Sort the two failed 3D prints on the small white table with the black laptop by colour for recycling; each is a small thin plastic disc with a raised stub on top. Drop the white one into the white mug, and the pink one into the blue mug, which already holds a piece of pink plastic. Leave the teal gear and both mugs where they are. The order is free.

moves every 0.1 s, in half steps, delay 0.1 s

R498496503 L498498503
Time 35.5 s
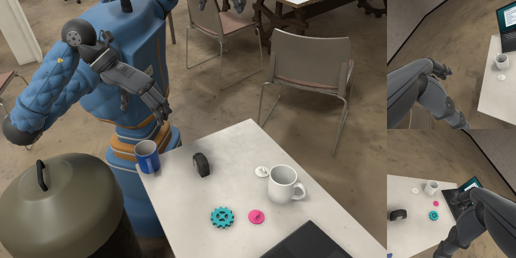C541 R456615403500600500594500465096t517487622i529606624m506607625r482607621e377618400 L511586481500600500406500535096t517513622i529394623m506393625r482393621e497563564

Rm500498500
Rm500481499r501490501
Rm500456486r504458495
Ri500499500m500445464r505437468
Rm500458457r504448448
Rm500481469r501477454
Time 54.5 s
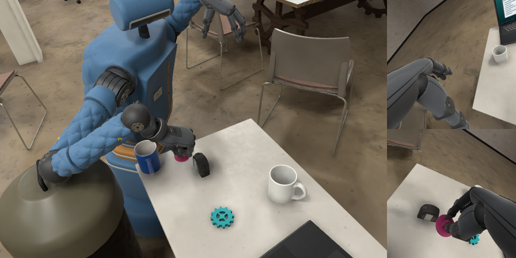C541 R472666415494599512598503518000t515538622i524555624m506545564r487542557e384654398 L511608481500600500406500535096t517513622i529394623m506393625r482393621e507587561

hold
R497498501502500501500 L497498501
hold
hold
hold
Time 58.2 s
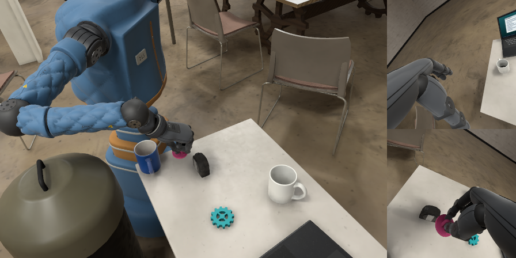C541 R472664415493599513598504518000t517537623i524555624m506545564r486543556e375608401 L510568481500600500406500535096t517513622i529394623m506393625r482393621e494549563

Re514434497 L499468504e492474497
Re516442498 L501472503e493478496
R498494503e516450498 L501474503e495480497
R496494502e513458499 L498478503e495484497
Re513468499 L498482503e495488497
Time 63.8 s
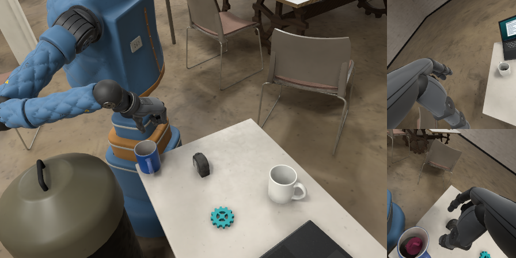C541 R452652432494599513585498552035t516511624i527582625m506544575r487540566e360612410 L511558481500600500406500535096t517513622i529394623m506393625r482393621e491539563

hold
hold
hold
hold
hold
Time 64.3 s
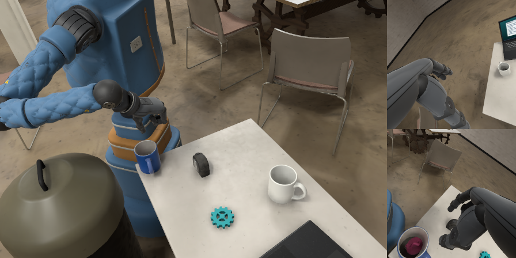C541 R452652432494599513585498552035t516511624i527582625m506544575r487540566e360612410 L511558481500600500406500535096t517513622i529394623m506393625r482393621e491539563

done
